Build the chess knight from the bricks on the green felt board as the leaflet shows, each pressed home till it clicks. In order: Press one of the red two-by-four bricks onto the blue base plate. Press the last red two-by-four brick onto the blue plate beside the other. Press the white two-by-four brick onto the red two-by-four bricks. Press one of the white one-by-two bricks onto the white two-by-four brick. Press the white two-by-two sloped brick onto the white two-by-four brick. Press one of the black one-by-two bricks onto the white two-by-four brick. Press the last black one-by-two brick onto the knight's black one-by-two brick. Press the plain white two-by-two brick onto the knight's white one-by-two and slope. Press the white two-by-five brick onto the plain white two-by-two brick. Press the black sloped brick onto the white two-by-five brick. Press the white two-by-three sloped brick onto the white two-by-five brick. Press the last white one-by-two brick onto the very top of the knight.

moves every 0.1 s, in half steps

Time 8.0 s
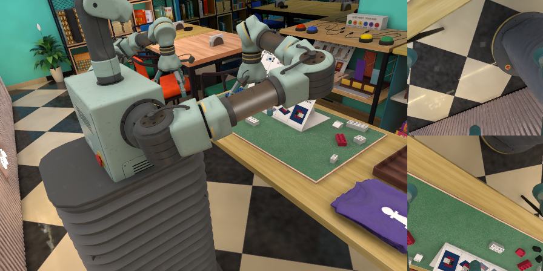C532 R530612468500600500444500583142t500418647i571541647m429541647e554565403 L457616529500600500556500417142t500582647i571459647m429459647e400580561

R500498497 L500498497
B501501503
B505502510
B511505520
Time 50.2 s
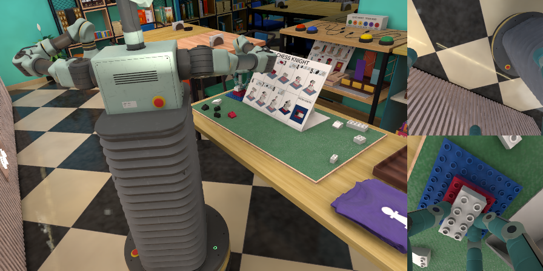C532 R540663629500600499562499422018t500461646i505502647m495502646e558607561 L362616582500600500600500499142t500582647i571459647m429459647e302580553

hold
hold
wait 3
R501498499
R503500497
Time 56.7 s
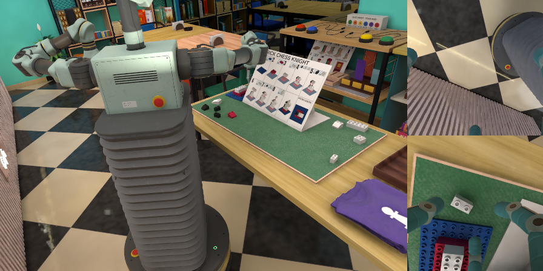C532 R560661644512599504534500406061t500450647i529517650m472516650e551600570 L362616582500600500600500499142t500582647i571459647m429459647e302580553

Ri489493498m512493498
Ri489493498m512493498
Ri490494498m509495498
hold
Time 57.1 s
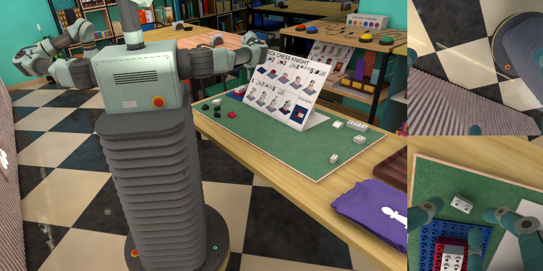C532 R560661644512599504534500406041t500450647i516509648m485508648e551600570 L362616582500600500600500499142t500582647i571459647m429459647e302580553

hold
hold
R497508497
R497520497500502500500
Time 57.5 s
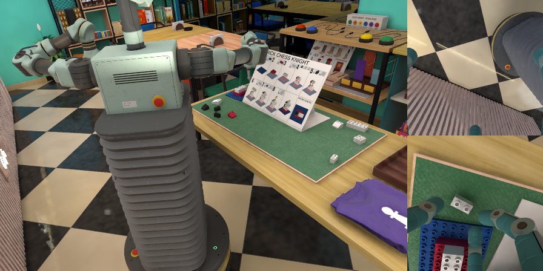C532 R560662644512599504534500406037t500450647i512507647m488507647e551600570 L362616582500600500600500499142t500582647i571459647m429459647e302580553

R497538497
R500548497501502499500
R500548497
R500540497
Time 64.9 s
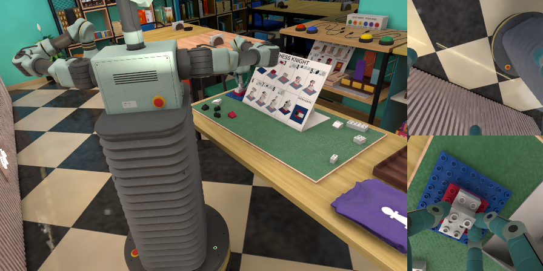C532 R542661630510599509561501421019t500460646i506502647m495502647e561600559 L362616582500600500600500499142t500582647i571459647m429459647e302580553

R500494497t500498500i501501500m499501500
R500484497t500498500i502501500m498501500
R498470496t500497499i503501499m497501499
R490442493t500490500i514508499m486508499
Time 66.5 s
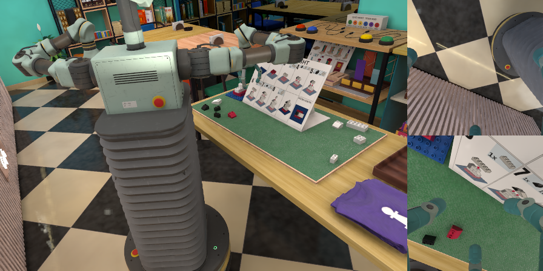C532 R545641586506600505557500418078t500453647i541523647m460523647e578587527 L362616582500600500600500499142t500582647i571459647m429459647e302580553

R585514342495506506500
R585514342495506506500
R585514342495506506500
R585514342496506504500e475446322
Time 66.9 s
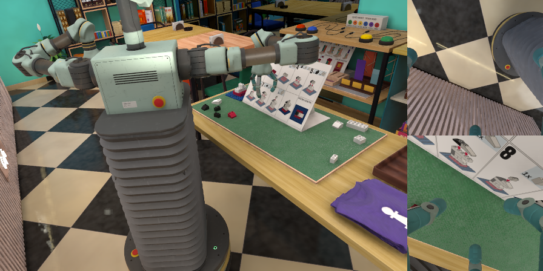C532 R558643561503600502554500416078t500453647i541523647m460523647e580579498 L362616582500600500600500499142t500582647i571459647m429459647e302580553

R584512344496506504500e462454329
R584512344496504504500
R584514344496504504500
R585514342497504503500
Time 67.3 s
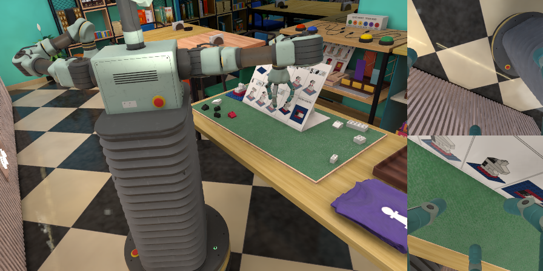C532 R571646537500600500552500415078t500453647i541523647m460523647e573572471 L362616582500600500600500499142t500582647i571459647m429459647e302580553

R585514342e431470379
R585514342499502501500e430478389
R586514344e434486406
R591516348e442490424
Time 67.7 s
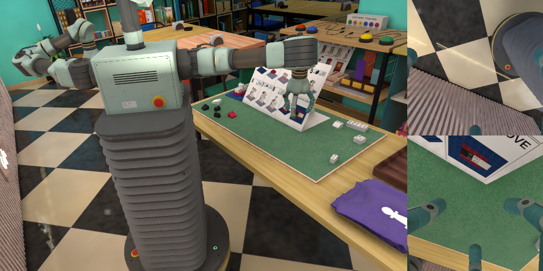C532 R585649513499600499551500414078t500453647i541523647m460523647e562568453 L362616582500600500600500499142t500582647i571459647m429459647e302580553

R597518359e456496444
R609522388e482506476
R618524426e512516511
R629528479e545530551
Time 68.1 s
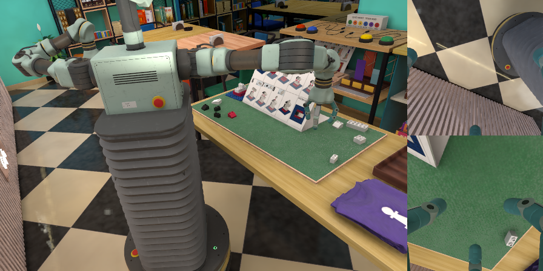C532 R602652497499600500551500414078t500453647i541523647m460523647e558568447 L362616582500600500600500499142t500582647i571459647m429459647e302580553

R636530525
R637532566
R630530592
R614526597
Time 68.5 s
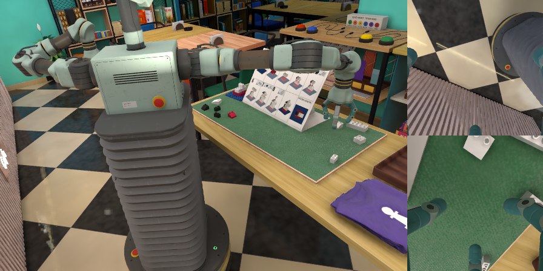C532 R623658506498600499551500414078t500453647i541523647m460523647e570574463 L362616582500600500600500499142t500582647i571459647m429459647e302580553

R595520588
R570514568
R546508547
R525504526
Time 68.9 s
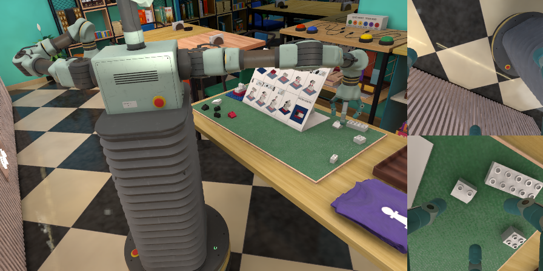C532 R634660517499600499551500414078t500453647i541523647m460523647e577580481 L362616582500600500600500499142t500582647i571459647m429459647e302580553

hold
hold
hold
hold
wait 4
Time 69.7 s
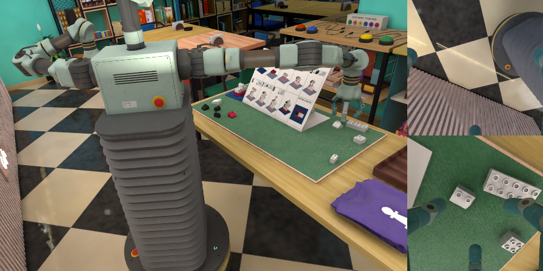C532 R635661518499600499551499414078t500453647i541523647m460523647e578580484 L362616582500600500600500499142t500582647i571459647m429459647e302580553

hold
Rt500496500i490494501m510494501
Ri493496503m506496503
Rt500497500i493496503m507496503
Ri492495502m508495502
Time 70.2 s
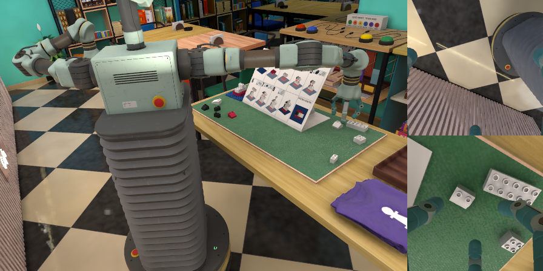C532 R635661518499600499551499414070t500450647i534520649m466520649e578580484 L362616582500600500600500499142t500582647i571459647m429459647e302580553

Ri490494500m511494500
Ri488493499m512493499
Ri488493498m512493498
Ri488493497m512493497
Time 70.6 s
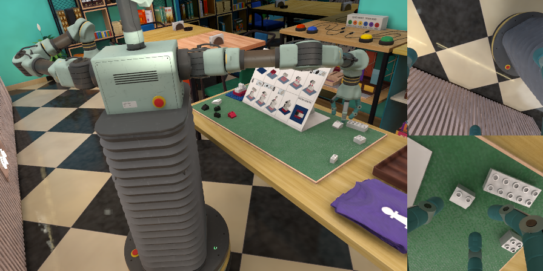C532 R635661518499600499551499414050t500449647i521512649m479512649e578580484 L362616582500600500600500499142t500582647i571459647m429459647e302580553

Ri491495498m509495498
hold
hold
hold
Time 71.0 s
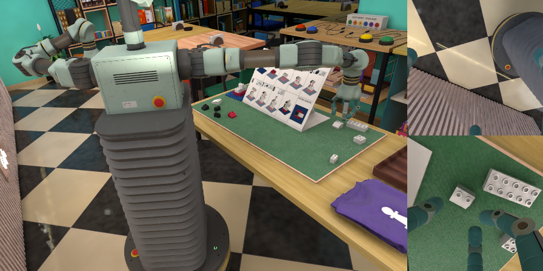C532 R635661518499600499551499414037t500449647i513507647m488507647e578580484 L362616582500600500600500499142t500582647i571459647m429459647e302580553

R497504500504502496500
R496512502507502490500e494510473
R496522502512504481500
R495530503516506474500
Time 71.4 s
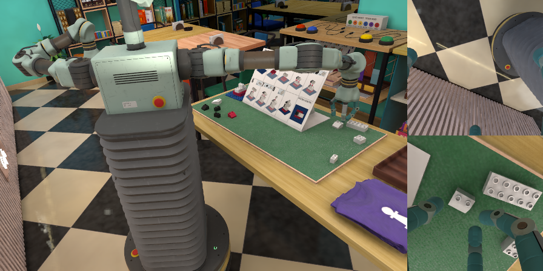C532 R635663518505600502550499414037t500449647i512507647m488507647e577581481 L362616582500600500600500499142t500582647i571459647m429459647e302580553

R495538503516506476500
R495542503513504482500
R496540502508502488500
R497534500
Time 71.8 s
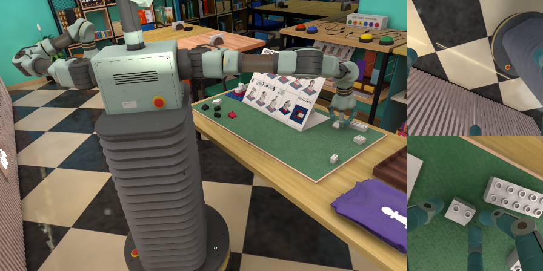C532 R635670519515598508548500412037t500449647i512507647m488507647e575584474 L362616582500600500600500499142t500582647i571459647m429459647e302580553

R497522500
hold
hold
hold
hold
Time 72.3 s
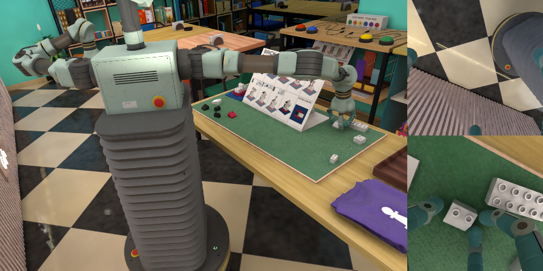C532 R635672519516598509548500412037t500449647i512507647m488507647e575585474 L362616582500600500600500499142t500582647i571459647m429459647e302580553

Rt500505500i495497500m505497500
hold
Rt500505500i495497500m505497500
Rt500505500i495497499m505497499
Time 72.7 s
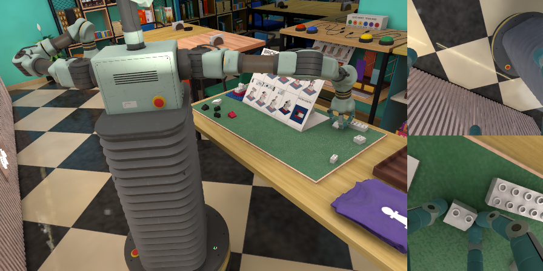C532 R635672519516598509548500412026t500455647i508504647m493504647e575585474 L362616582500600500600500499142t500582647i571459647m429459647e302580553

Rt500505500i495497499
Rt500505500
Rt500501500i497499499
Rt500511497i486492490m515492490
Rt500522494i475486480m526486480
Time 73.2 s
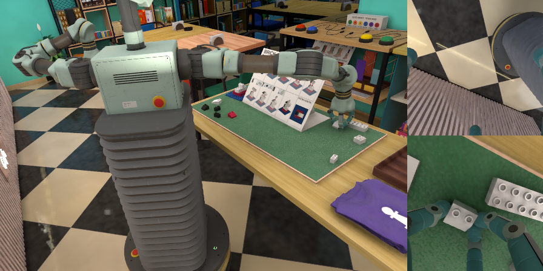C532 R635672519516598509548500412020t500459646i506502647m494502647e575585474 L362616582500600500600500499142t500582647i571459647m429459647e302580553

Rt500528491i469483471m532482471
R499490499t500527491m531483472
R499480499t500528490i468483471m532483471
R494458492i468483472m531483472
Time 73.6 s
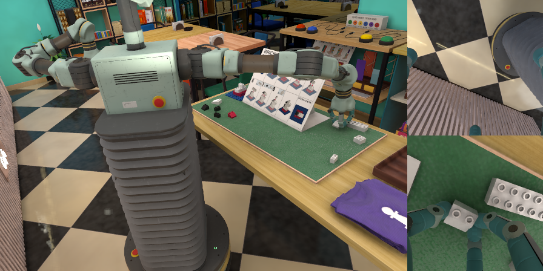C532 R635672519516598509548500412018t500460646i505502646m495502646e575585474 L362616582500600500600500499142t500582647i571459647m429459647e302580553

R488434484e485476465
R470414465500498500500e476458443
R449400440e457448413
R426398420500496500500
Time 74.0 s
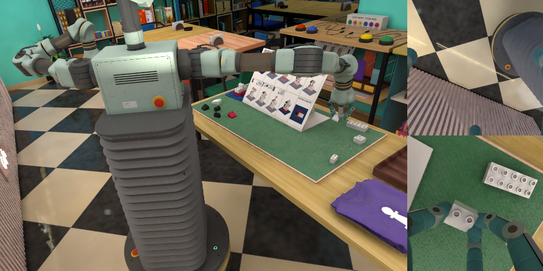C532 R630659513516598509549500413018t500461646i505502646m495502646e572579466 L362616582500600500600500499142t500582647i571459647m429459647e302580553

R410404411500496500500
R397418426501494501500
R389434457501494501500
R381452504501494501500e450460447
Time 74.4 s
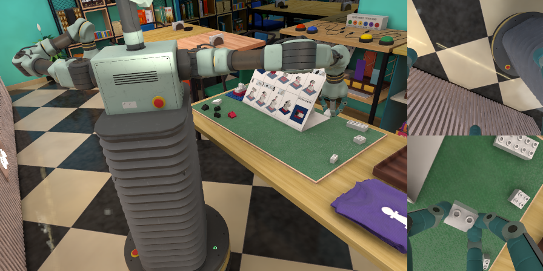C532 R615646503516598510551500414018t500461646i505502646m495502646e560569450 L362616582500600500600500499142t500582647i571459647m429459647e302580553

R380470550499492501500e475474474
R379484590499492501500e505488510
R384494614500492500500e527496535
R386500627500492500500e544504556
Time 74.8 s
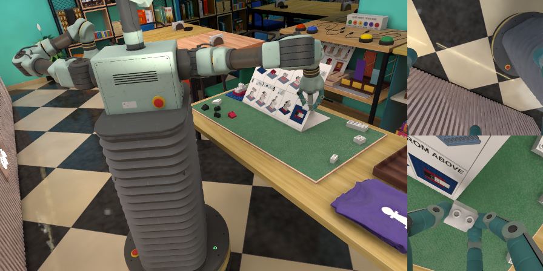C532 R597644517516598510555500416018t500461646i505502646m495502646e559566449 L362616582500600500600500499142t500582647i571459647m429459647e302580553

R390504632501492501500e555510573
R393504635501492501500e563516591
R393506635501492501500e567522611
R393504635500492500500e569534624
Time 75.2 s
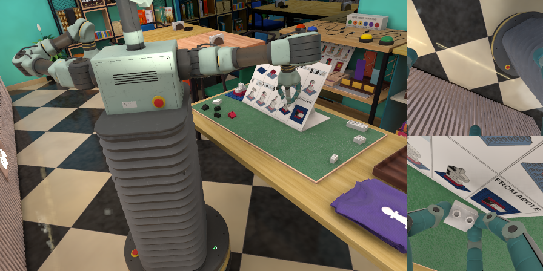C532 R580645538515598510558500419018t500461646i505502646m495502646e568568462 L362616582500600500600500499142t500582647i571459647m429459647e302580553

R393504635500492500500
R391504636501494501500
R391504636501494501500
R391506636
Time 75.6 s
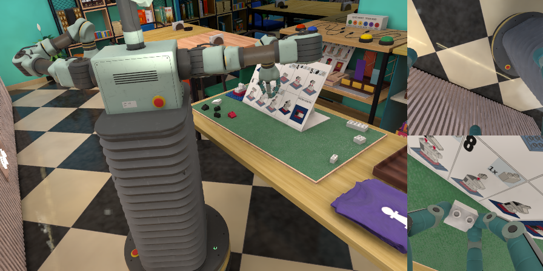C532 R563646559514598511561500421018t500461646i505502646m495502646e577574484 L362616582500600500600500499142t500582647i571459647m429459647e302580553

R391504636
R394504636
R396504637
R400504641
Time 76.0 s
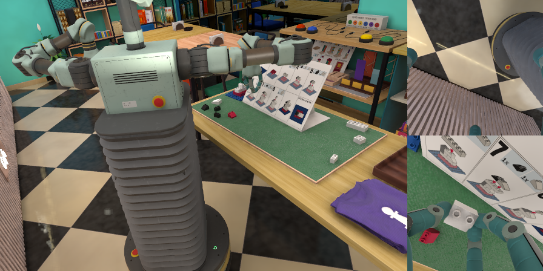C532 R547647581514598511562500421018t500461646i505502646m495502646e580585513 L362616582500600500600500499142t500582647i571459647m429459647e302580553

R407502645
R425500653e443540674
R448498660e435526659
R472504657
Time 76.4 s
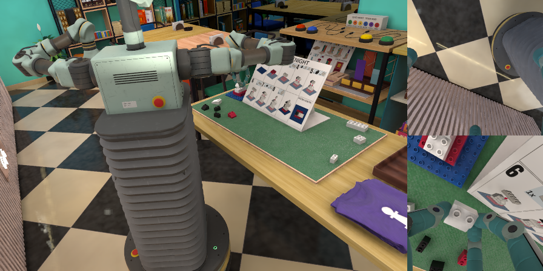C532 R537648602514598511562500421018t500461646i505502646m495502646e573593541 L362616582500600500600500499142t500582647i571459647m429459647e302580553

R494512648
R507528621
R510544587
R510552552
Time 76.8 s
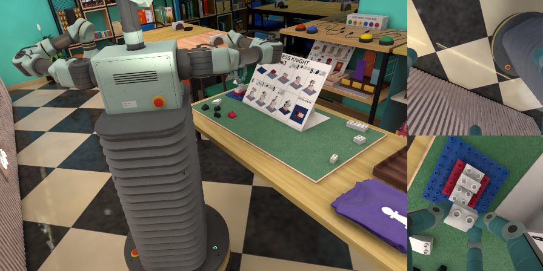C532 R536652623514598510562500421018t500461646i505502646m495502646e564596556 L361616582500600500600500499142t500582647i571459647m429459647e302580553

R506550524
R503536508
R501520501
hold
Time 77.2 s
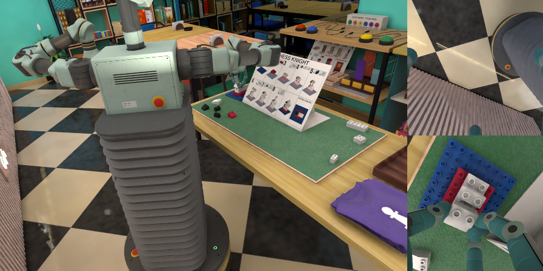C532 R537658627514598511562500421018t500461646i505502646m495502646e562599558 L362616582500600500600500499142t500582647i571459647m429459647e302580553

hold
hold
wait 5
R503498500501500499500
R504500501
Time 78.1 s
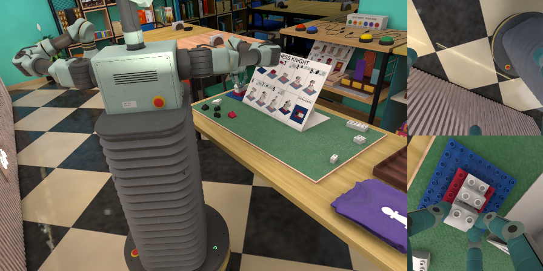C532 R537659627514598511562500421018t500461646i505502646m495502646e562599558 L362616582500600500600500499142t500582647i571459647m429459647e302580553

R506502503
R506504503501500499500
hold
hold
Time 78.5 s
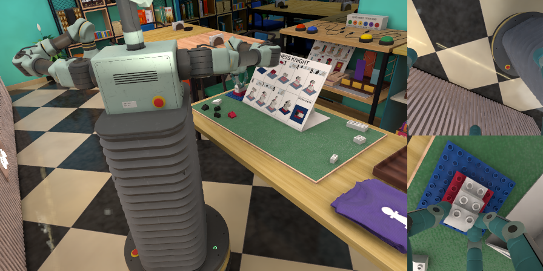C532 R538660627515598512562500421018t500461646i505502646m495502646e562600558 L362616582500600500600500499142t500582647i571459647m429459647e302580553

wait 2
R500498497
R500500497503500500500
R500502497
R500506497
R500508497
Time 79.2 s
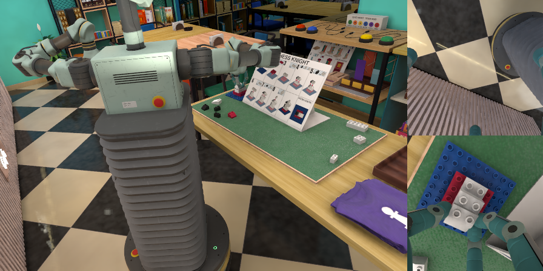C532 R538660627515598513562501421018t500461646i505502646m495502646e562600557 L362616582500600500600500499142t500582647i571459647m429459647e302580553

R500508497
R500510497
R500514497
R500516497
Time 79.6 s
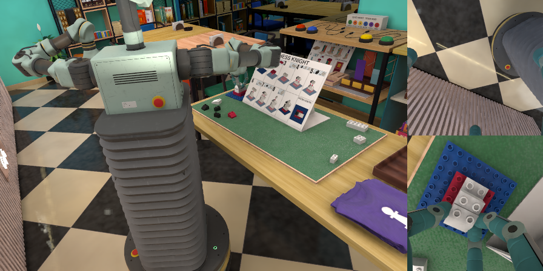C532 R538661627515598514562502421018t500461646i505502646m495502646e562601557 L361616582500600500600500499142t500582647i571459647m429459647e302580553

R500518497
R500518497
R500522497
hold
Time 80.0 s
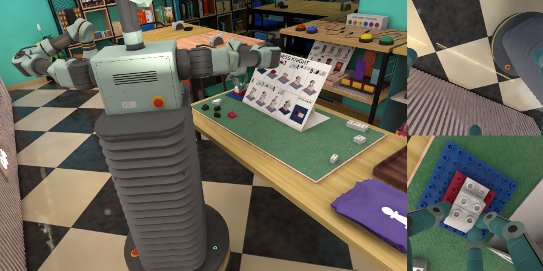C532 R538662627515598514562502421017t500461646i505502646m495502646e562601557 L361616581500600500600500499142t500582647i571459647m429459647e302580553

R500522497
R503500500500500500500
R501500499497500500500
hold
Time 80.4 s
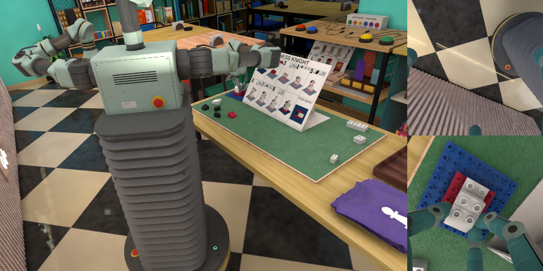C532 R538662627515598514562502421017t500461646i505502646m495502646e562601557 L361616582500600500600500499142t500582647i571459647m429459647e302580553

hold
hold
hold
R500500497499498499500t500521494i475486480m525486480
Rt500507499i491495495m509495495
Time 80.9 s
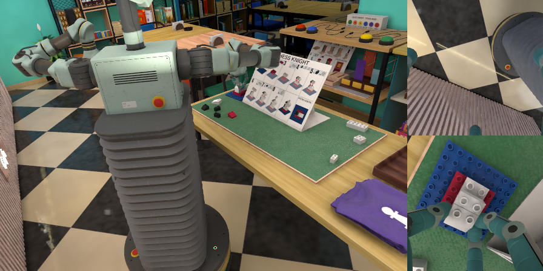C532 R538661628515598514562501421018t500461646i505502647m495502646e562601557 L361616582500600500600500499142t500582647i571459647m429459647e302580553

R500498497t500499500i501500500m499500500
R500496497t500498500i502501500m499501500
R500486497500500500500t500498499i502501499m498501499
R496472496t500497499i503502499m497502499
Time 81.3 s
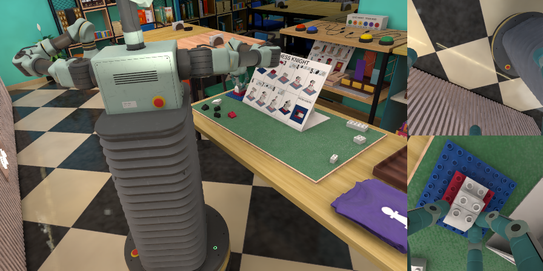C532 R538661627515598513562501422024t500457646i508504647m493504646e562601557 L362616582500600500600500499142t500582647i571459647m429459647e302580553

R485450489500494500500t500488500i516510500m483510500
R471436482499484501500t500481501i530518501m470517501
R451440467497466503500i529517500m471517500
R434456457493446505500t500494500
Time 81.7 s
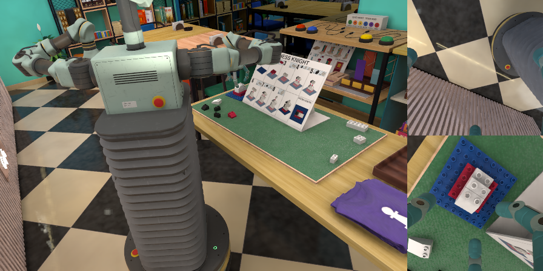C532 R533652625513598514570501429079t500439647i535520647m465520647e563597557 L362616582500600500600500499142t500582647i571459647m429459647e302580553

R424478450492428506500t500502500
R419494449489416506500t500505500
R422504446488408505500t500506500
R428508446488406505500t500506500
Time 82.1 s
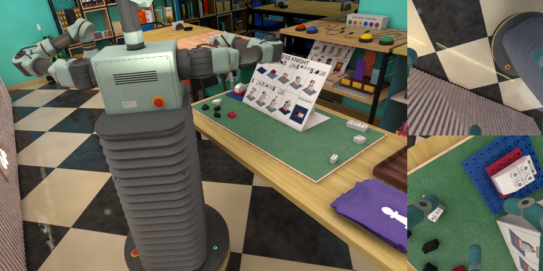C532 R521651617505599512594500466083t500445646i540523646m460523646e564595556 L362616582500600500600500499142t500582647i571459647m429459647e302580553

R433510443487404502500t500506500
R440514438487406502500t500506500
R447518431487406499500t500506500
R453522423487410499500
